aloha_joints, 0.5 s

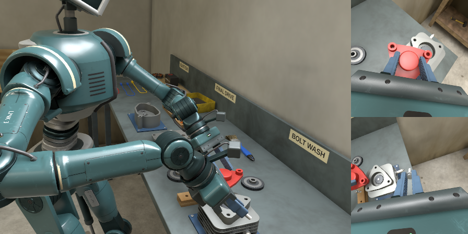R joints 52 72 -54 107 -109 48 12, 550 -324 189, 66 27 -70, 38 -92 0, 12. L joints 55 8 -70 97 -158 77 48, 514 -99 140, 62 -33 -71, -48 -88 -1, 46. Torso joints 458. Base. Camera 494 -891 606, -14 92 -37, 98 17 5
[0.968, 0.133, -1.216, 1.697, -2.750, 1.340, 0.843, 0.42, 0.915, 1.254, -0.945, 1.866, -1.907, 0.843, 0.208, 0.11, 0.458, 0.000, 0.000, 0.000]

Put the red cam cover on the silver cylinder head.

[1.100, -0.019, -1.319, 1.468, -2.681, 1.244, 0.897, 0.33, 0.916, 1.255, -0.945, 1.867, -1.907, 0.843, 0.209, 0.00, 0.457, 0.000, 0.000, 0.000]
